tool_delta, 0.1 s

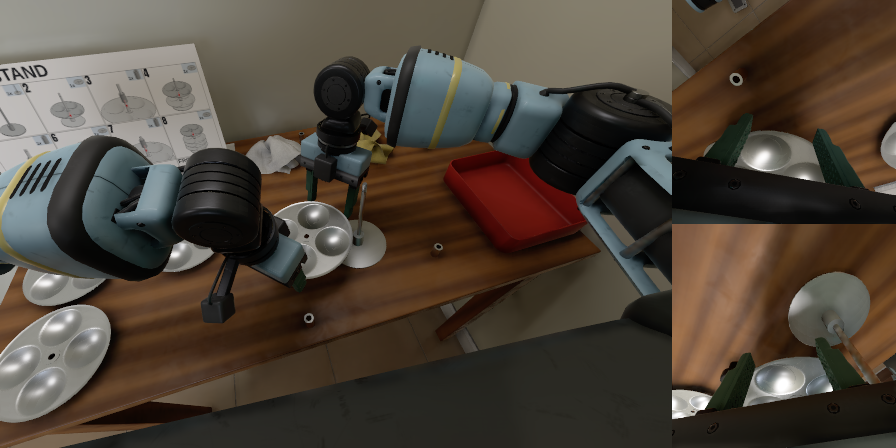R -12 387 337, -11 98 -19, 88 1 -48, 70. L -92 387 188, 6 99 13, -89 -1 46, 70. Base. Camera 469, 0 80 60, 100 0 0

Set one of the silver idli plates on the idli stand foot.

R488499493500497498499 L491501488500496501499 B500500500
